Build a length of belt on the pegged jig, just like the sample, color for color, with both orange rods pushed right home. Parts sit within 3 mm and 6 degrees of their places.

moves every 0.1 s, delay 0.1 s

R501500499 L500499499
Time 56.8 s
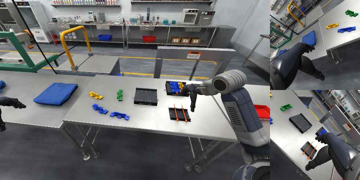C540 R569602347500600500487500599096t515488623i521606624m504606625r487607622l472604602e606603274 L364597320500600500513500401096t515512623i521394624m504394625r487393622l472396602e376592233

B503502499
B509506495
L500500500 B518511491
B527517487
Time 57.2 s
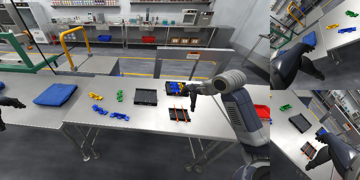C540 R568602347500600500487500599096t515488623i521606624m504606625r487607622l472604602e605604275 L363597321500600500513500401096t515512623i521394624m504394625r487393622l472396602e375592233

B536523483
B543527479
B549530476
B553532474
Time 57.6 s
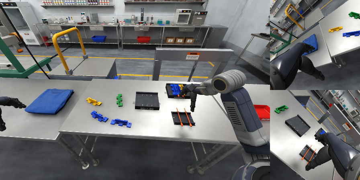C540 R569602347500600500487500599096t515488623i521606624m504606625r487607622l472604602e607604273 L364597320500600500513500401096t515512623i521394624m504394625r487393622l472396602e377592230

B555534473
B556534472
B556534472
R501499498 B554533473
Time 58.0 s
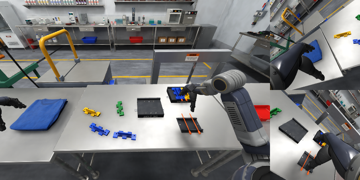C540 R569602347500600500487500599096t515488623i521606624m504606625r487607622l472604602e608604273 L364597320500600500513500401096t515512623i521394624m504394625r487393622l472396602e378592229

B551531475
B546528478
B539525481
B532520484
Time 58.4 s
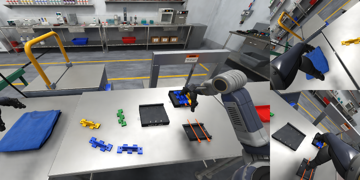C541 R569602346500600500487500599096t515488623i521606624m504606625r487607622l472604602e608603272 L364598320500600500513500401096t515512623i521394624m504394625r487393622l472396602e378592229

B524515488
B515509492
hold
hold
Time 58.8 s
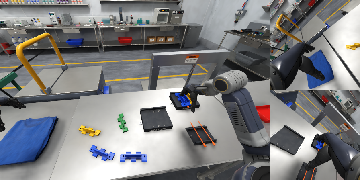C541 R569602346500600500487500599096t515488623i521606624m504606625r487607622l472604602e607603272 L364597319500600500513500401096t515512623i521394624m504394625r487393622l472396602e377592231

hold
hold
hold
hold
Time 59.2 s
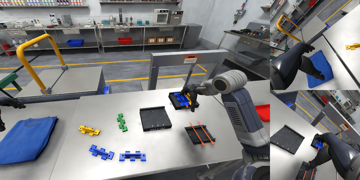C540 R569602347500600500487500599096t515488623i521606624m504606625r487607622l472604602e605604275 L364597320500600500513500401096t515512623i521394624m504394625r487393622l472396602e375592233

hold
hold
hold
hold
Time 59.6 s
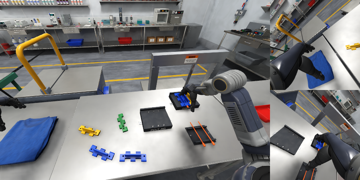C540 R569602347500600500487500599096t515488623i521606624m504606625r487607622l472604602e606603274 L364597320500600500513500401096t515512623i521394624m504394625r487393622l472396602e376592233

hold
R500505500e500505501 L500505500e500505501
R500513500e500513501 L500513500e500513501
R500520499e499520500 L501520499e500520501
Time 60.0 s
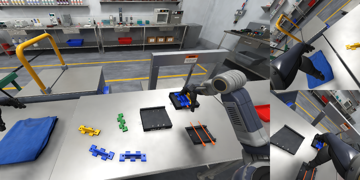C540 R569602347500600500487500599096t515488623i521606624m504606625r487607622l472604602e606603274 L364597320500600500513500401096t515512623i521394624m504394625r487393622l472396602e376591233

R501524499e499524498 L501524499e501523500
R501525499e499524498 L501524498e501523500
R501522499e499522499 L500522498e500522500
R500518498e500519501 L500518499e500519501
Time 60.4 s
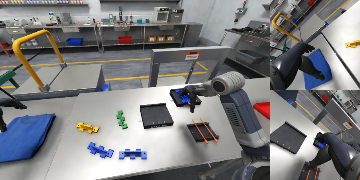C540 R569604347500600500487500599096t515488623i521606624m504606625r487607622l472604602e605604273 L364599320500600500513500401096t515512623i521394624m504394625r487393622l472396602e376592232

R500512498e502515504 L501513499e498515503
R500505499
hold
R501499499 L500498499
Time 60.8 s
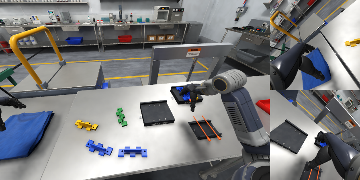C540 R569602347500600500487500599096t515488623i521606624m504606625r487607622l472604602e606604274 L364597320500600500513500401096t515512623i521394624m504394625r487393622l472396602e376592233

hold
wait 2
Rr500497501
Ri501500500m501500500r500476499l501488505
Ri502500500m502500500r501442481l505457504
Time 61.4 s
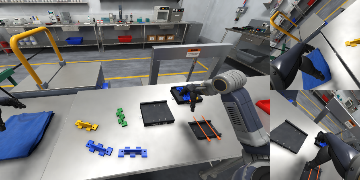C540 R569602347500600500487500599096t515488623i521606624m504606625r487606622l472604602e606604274 L364597320500600500513500401096t515512623i521394624m504394625r487393622l472396602e376592233

Ri502500500r502441455l507438480
Rr503464451l505452456
Rl503480459
hold
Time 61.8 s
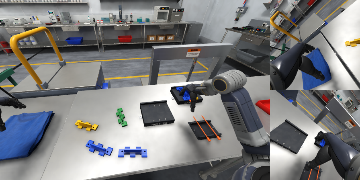C540 R569602347500600500487500599096t515488623i523605624m506606625r490540581l478540584e606604274 L364597320500600500513500401096t515512623i521394624m504394625r487393622l472396602e376592233

Rr500500497l500501492
R497501497t500505501i500491501m500494500r500501495
R486505490t500512501i500485501m500488500r500501496l500500497
R473509482500501500500t500512501i501487500m500488500
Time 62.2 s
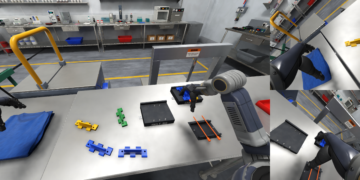C540 R568603347500600500487500599096t515489623i523603625m506605625r490540569l479539561e606604274 L364597320500600500513500401096t515512623i521394624m504394625r487393622l472396602e376592233

R463511476500502500500t500513500i501489500m500488500
R458513473500502500500t500512500i500488500m500488500e489511505
R456514472500502500500t500513500i500487500m501488500e488509508
R455514472500502500500t500512500i500488500m501488500e492500513
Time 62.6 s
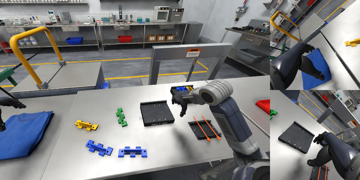C540 R553607338500600500490500599066t515506624i524585625m506588625r490540566l479539560e601609275 L364597320500600500513500401096t515512623i521394624m504394625r487393622l472396602e376592233

R455514472500503500500t500511500i500495500m500488500e499487519
R456514471t500509500i500495500m500495500e501477527
R456515471499502501500t500502500m500495500e495472536
R456515471499503501500t500503500i500497500m500497500e484470545
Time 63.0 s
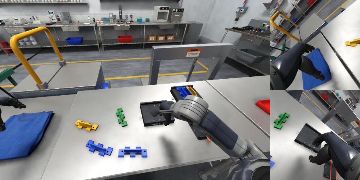C540 R533614326501600501493500600039t515520624i524574625m506574625r490540566l479539560e600604283 L364597320500600500513500401096t515512623i521394624m504394625r487393622l472396602e376592233

R455515472500503501500t500504499i500498499m500496499e470469550
R455515472500503500500t499500500i500499500m500499500e456471551
R456516472499503500500t500504500i500498500m500498500e445474547
R458518473499503501500t500499500i500501500m500500501e441476538
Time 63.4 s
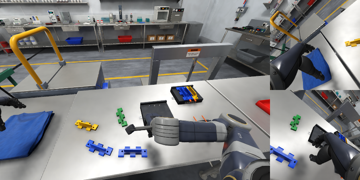C540 R514621314501600500497500600033t515523624i524570625m506571625r490540566l479539560e587591304 L364597320500600500513500401096t515512623i521394624m504394625r487393622l472396602e376592233

R465523476i500501500e446479526
R474526482500502501500t500499500m500501500e457481517
R486525489e472485509
R495520495e487490504
